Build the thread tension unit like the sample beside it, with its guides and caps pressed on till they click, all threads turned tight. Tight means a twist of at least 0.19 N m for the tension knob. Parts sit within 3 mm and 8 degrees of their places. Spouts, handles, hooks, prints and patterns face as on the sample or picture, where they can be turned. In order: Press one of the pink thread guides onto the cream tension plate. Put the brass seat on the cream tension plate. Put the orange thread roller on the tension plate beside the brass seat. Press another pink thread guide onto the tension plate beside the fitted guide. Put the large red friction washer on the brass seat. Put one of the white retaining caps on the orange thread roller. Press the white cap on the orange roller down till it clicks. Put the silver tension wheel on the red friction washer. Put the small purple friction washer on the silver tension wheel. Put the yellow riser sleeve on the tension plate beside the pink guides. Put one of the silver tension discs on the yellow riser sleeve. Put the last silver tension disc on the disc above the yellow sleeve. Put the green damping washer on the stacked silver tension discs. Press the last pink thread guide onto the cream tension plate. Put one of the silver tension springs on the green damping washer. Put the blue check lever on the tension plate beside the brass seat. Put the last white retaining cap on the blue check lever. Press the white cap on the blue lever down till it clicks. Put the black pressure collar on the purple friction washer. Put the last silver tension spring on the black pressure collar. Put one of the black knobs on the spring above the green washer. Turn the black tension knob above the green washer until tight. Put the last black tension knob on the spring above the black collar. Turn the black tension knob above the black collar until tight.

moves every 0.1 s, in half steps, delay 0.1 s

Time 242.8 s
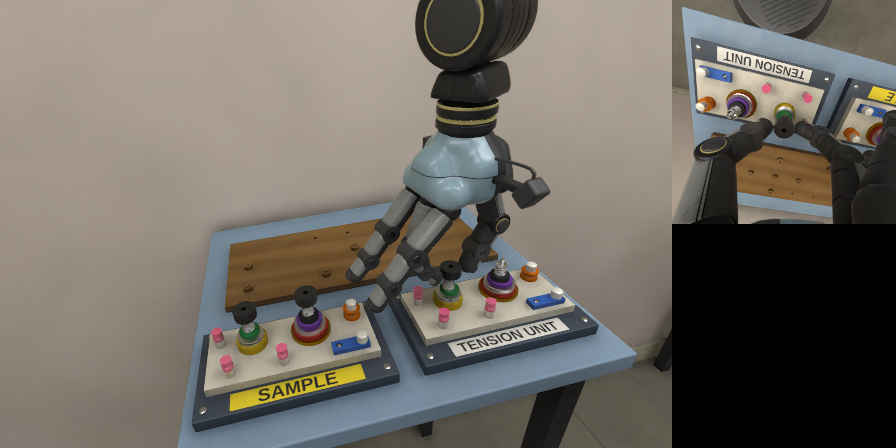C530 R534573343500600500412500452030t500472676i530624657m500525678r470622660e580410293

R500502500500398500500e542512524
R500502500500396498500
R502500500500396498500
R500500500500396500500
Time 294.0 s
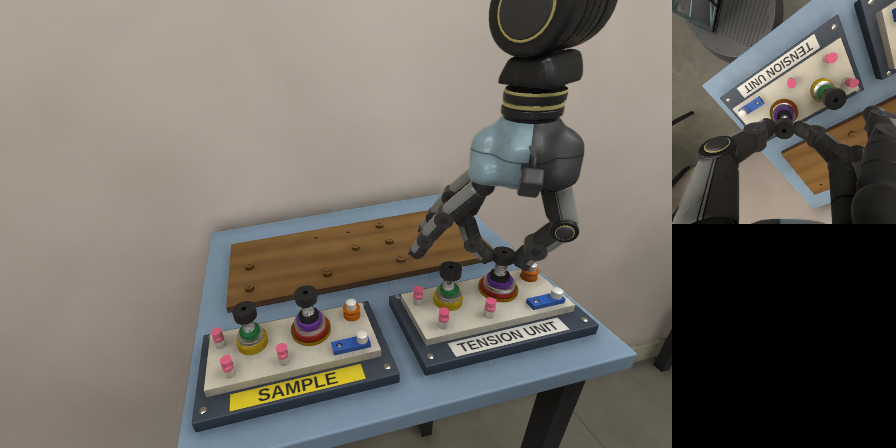C530 R552572347500600500411500546021t500477676i530608669m500521678r470608669e587409289

R500500500500598500500
R500498500500600500500
R500500500500600500500
R500500500500598500500
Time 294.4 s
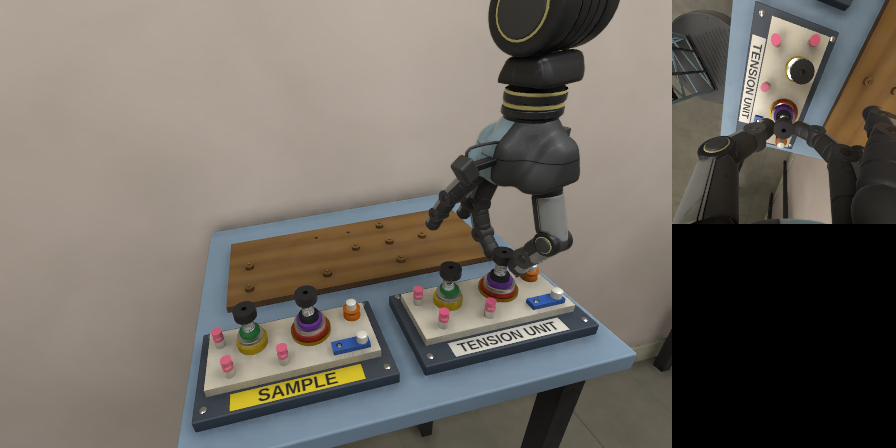C530 R552572347500600500464500593021t500477676i530608670m500521678r470608669e581408287

R500498500500596500500
R500498502502594500500
R498500502502594500500
R498500502500594500500e484498497
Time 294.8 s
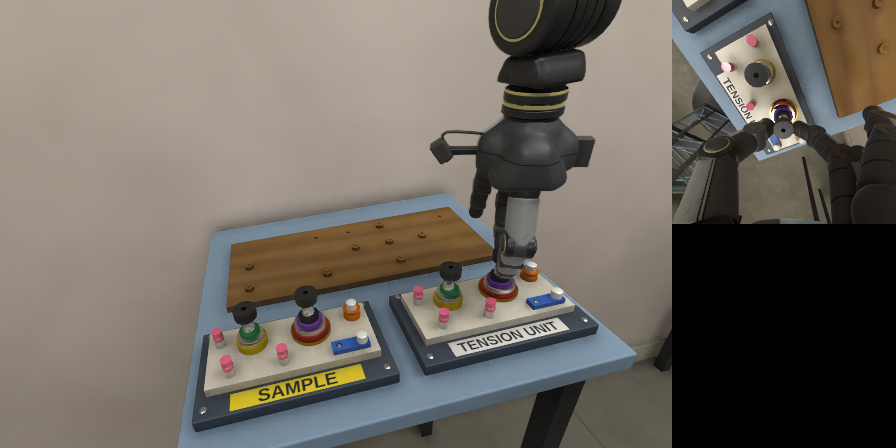C530 R552572347500600500532500595021t500476676i530608670m500520678r470608669e576408286

R500498502500596502500
R500498502500596502500
R498500502500594500500
R498500502500594500500
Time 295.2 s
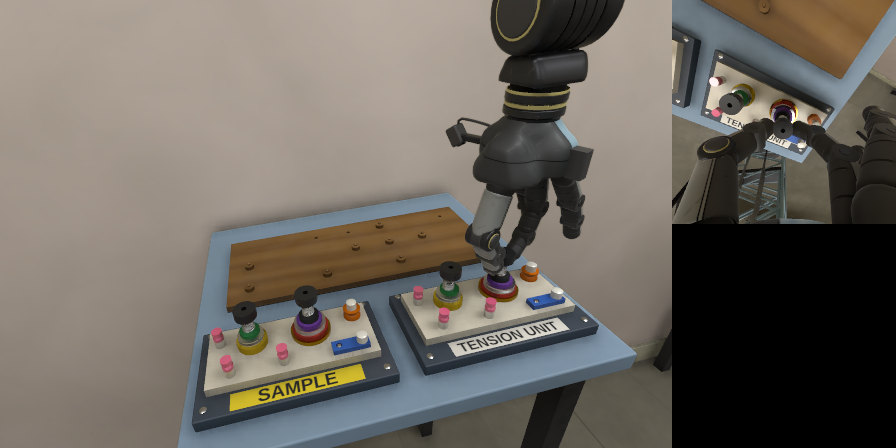C530 R552572347500600500585501552021t500476676i530608670m500520678r470608669e572407284

R498498502500594500500
R500498502500596500500
R500500502500596500500
R500500502500596500500
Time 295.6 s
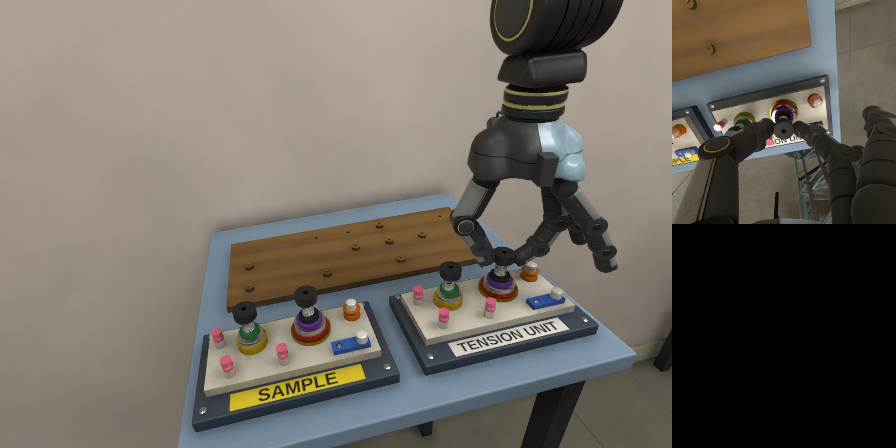C530 R552572347500600500599500486021t500476676i530608670m500521678r470608669e567407283

R500500502500594500500
R500500502500584500500t500502499m500497499
R500500500500570500500t500499500m500499500e488500497
R500500500500548500500m500499500
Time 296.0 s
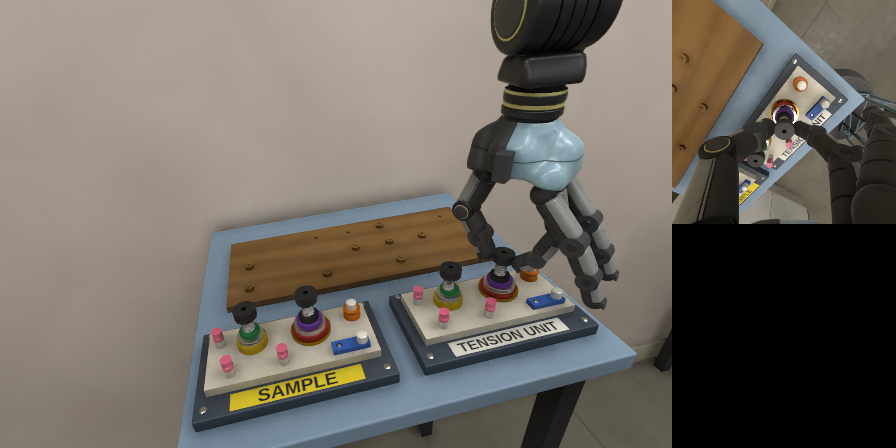C530 R552572347500600500569500428021t500477676i530608670m500522678r470608669e562408282

R500500500500524500500t500499500m500500499
R500500500500494500500t500498500m500501500
R500500500500464500500t500498500m500501500
R500500500500438500500t500496500m500503500
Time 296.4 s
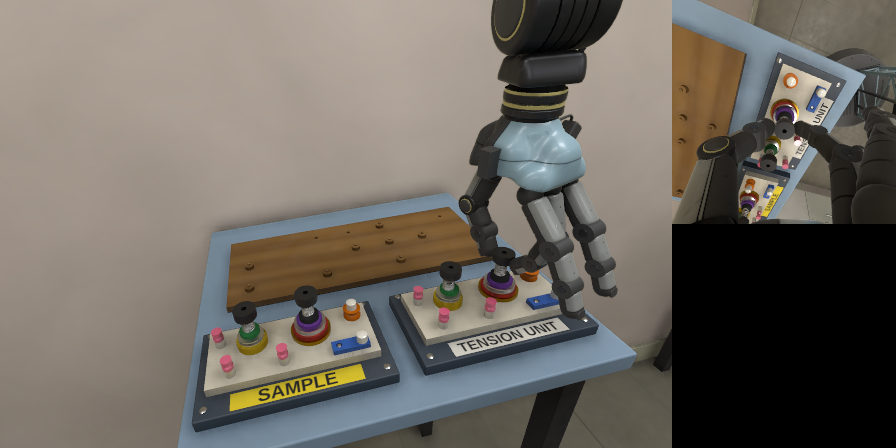C530 R552572347500600500553500415024t500475676i530608670m500523678r470608669e562408282

R500500500500418498500
R500500500500406498500i500502499r500502499
R500500500500404500500t500499500i500509494r500509494
R500500500500404500500i500512491r500512492
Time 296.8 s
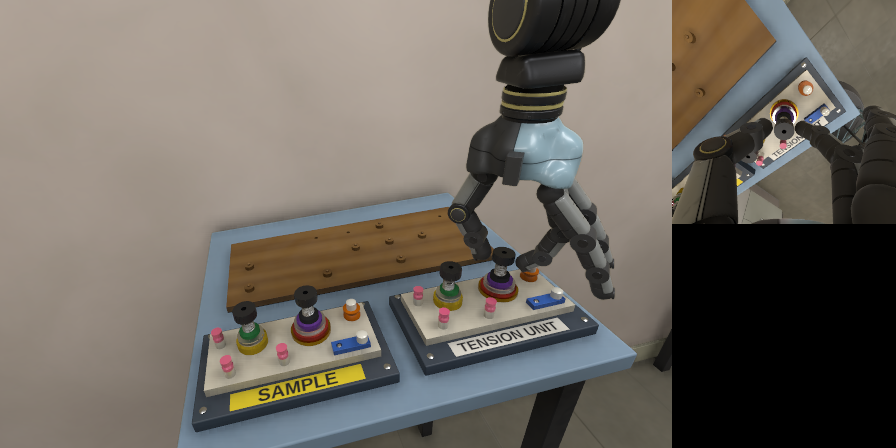C530 R552572347501600500589499455031t500472676i530608669m500526678r470608669e564407283

R500500500500404500500i500512491r500512491e530498507
R500500500500404500500t500501500i500508493r500508494
R502500500500406500500i500505496r500504496
R500500500500406500500r500502498
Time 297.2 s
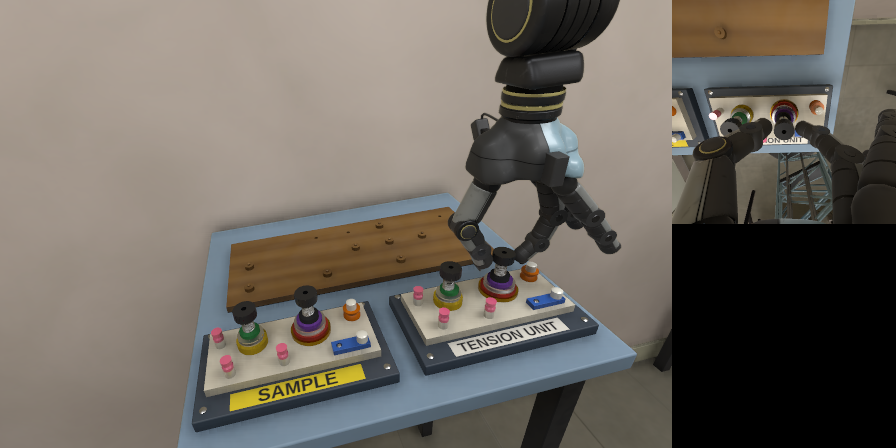C530 R552572347500600500597500523031t500472676i530623659m500526678r470622659e570407284

R500500500500404500500i500504496r500502498
R500500500500404500500i500502498r500505496
R500500500500404500500i500502498
R500498498500404500500i500504497r500503497
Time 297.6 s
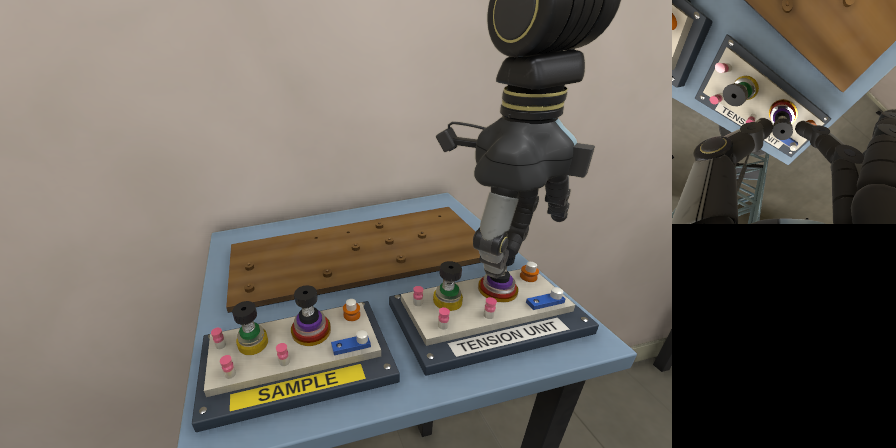C530 R552572347500600500560500580030t500473676i530622659m500526678r470622659e574407285

R502500500500406500500e530502507
R500500500500406500500i500502498
R500500500500402500500
R500500500500400500500
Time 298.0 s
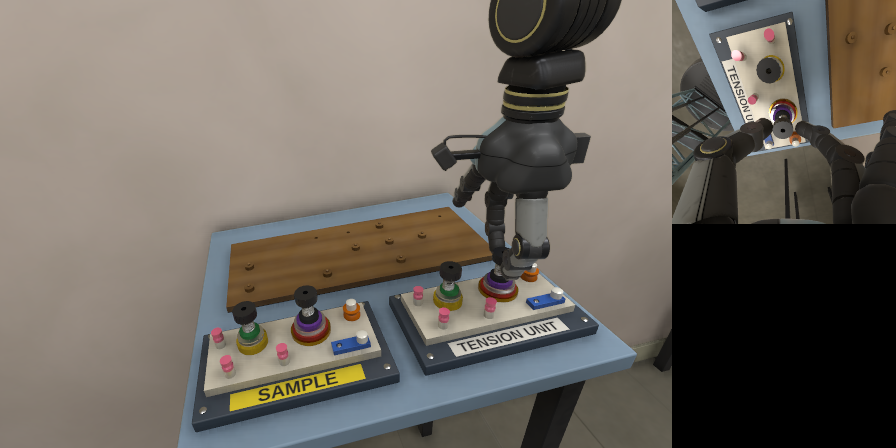C530 R552572347500600500495500600030t500473676i530625657m500526678r470625657e579408287

R502500500500400498500
R502500500500402498500e531504513
R500500500498402500500
R500500500498402500500
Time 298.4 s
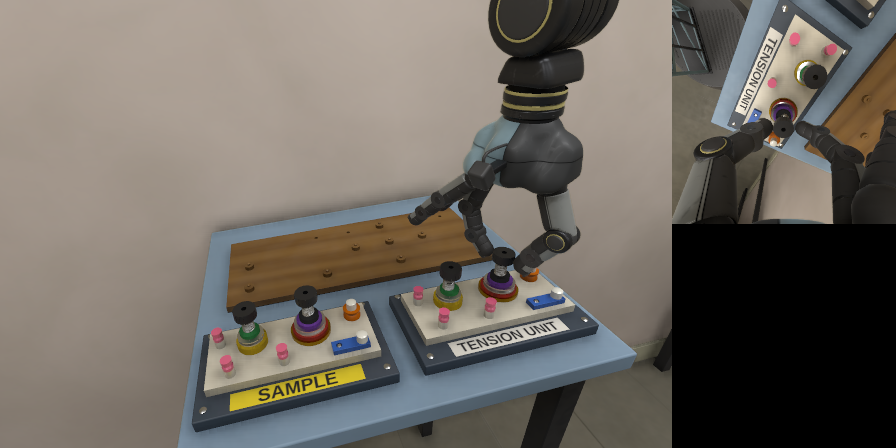C530 R552572347500600501430500571030t500473676i530625656m500526678r470625657e584408288

R500500500500400500500
R500500498500400500500
R502500500500400500500
R502502502500400500500
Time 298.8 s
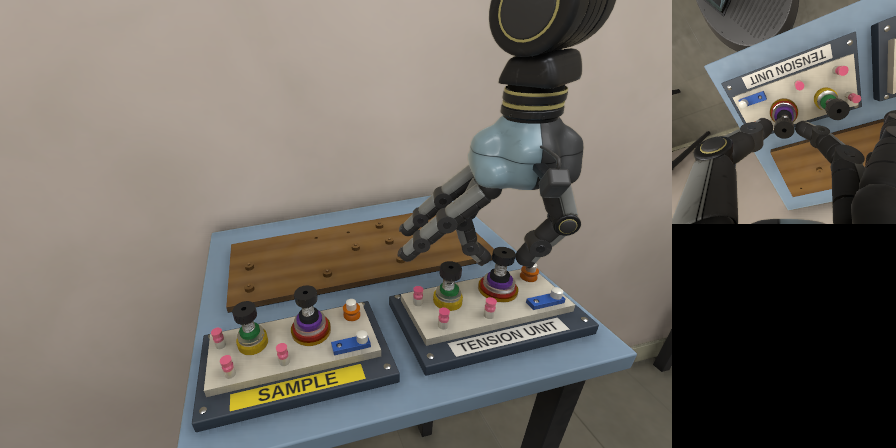C530 R552572347500600500400500507030t500473676i530625657m500526678r470625657e591409291

R500500500500398500500e545514516
R500500498500396498500
R500500500500396498500
R498502500500396500500
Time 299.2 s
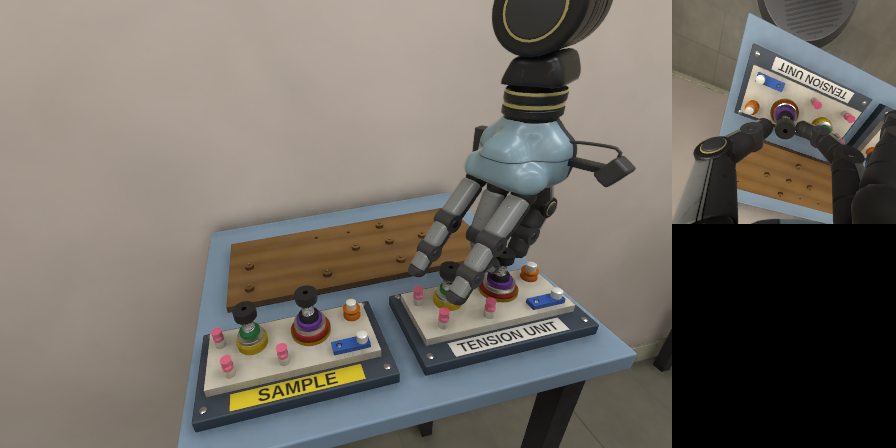C530 R552572347500600500422500437030t500473676i530625657m500526678r470625657e600412293

R500500502500396500500e560524521
R502500500500396500500
R500500500500396500500
R500502498498396500500
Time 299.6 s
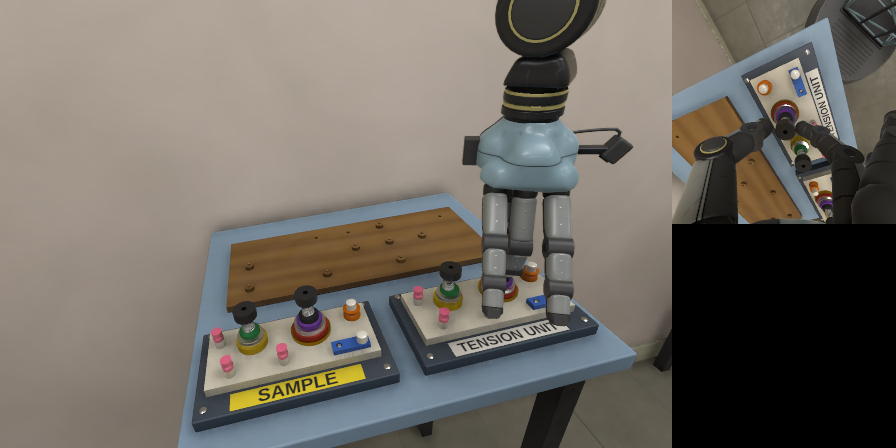C530 R552572347500600500487500401030t500473676i530625657m500526678r470625657e611416298

R500502500500396498500
R500500502500400500500t500503500m500498500
R500500500500416500500t500506500m500494500
R500500498500436500500t500509500m500491500
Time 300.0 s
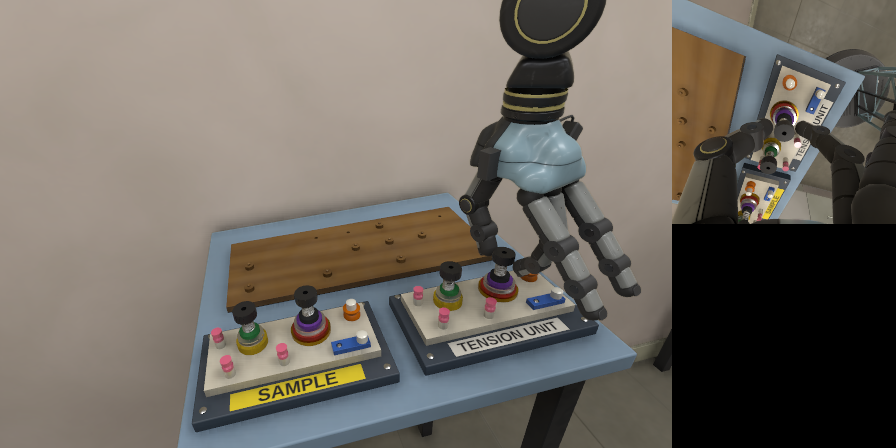C530 R552572347500600500558500418030t500473676i530625657m500526678r470625657e624423303

R500500498500464500500t500506500m500489500
Rt500502499m500498499e512510505
Rt500504498i500496504m500494497r500496504
Ri500493506r500493506
